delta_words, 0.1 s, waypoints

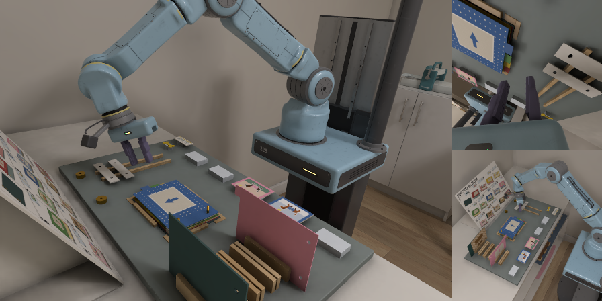R -190 332 653, 34 94 -8, -91 35 23, 30. Base. Camera 410, 3 41 91, 100 -6 0

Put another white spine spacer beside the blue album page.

R left 32 down 2 away 20 tipnear 3 ccw 28 tipleft 11 B500500500
